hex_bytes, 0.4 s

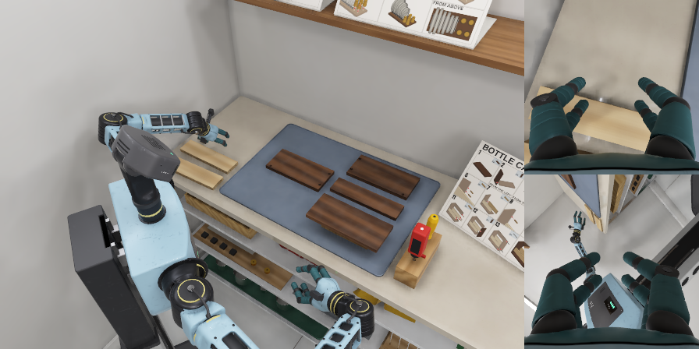R 26 1095 681, -58 35 74, -35 71 -61, 30, tips 19 -23 131, 19 23 131, -19 22 131, -19 -22 131. L -287 1212 1442, 22 82 53, 93 0 -38, 70, tips 19 43 131, 19 -43 131, -19 -43 131, -19 43 131. Base. Camera 1291, -6 71 71, 100 8 0

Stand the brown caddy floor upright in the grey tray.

9046FB8C2BBA704B73B6C8008008008008008008008008008008008008008008008008008005F5800800800800800800800800800800800800800800800
